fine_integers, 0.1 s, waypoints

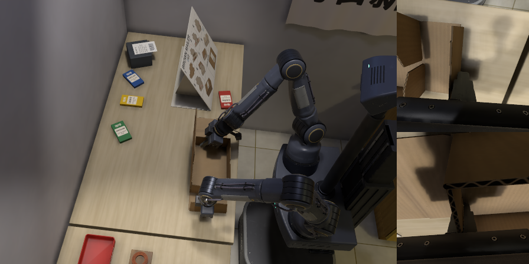R 497 -176 18, 50 0 -87, -1 100 0, 3. L 477 152 43, 0 -10 -99, 0 99 -10, 0. Base. Camera 558 813 1485, -2 -58 -81, -100 -4 6
49718,-17573,1845,-184,26168,7,261,47660,15179,4350,21,31370,-1575,0,0,0,0

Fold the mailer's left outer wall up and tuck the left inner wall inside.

49651,-17542,1272,-246,26250,-6,375,47674,15260,1579,22,31392,-880,0,-7,-12,1
